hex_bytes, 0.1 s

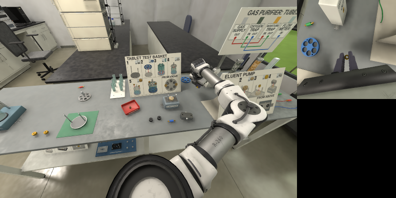R 383 477 605, 41 87 26, 54 0 -84, 14. Base. Camera 558, 0 72 70, 100 0 0

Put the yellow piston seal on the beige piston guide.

7CF7F86E17BC802882FFF800800800
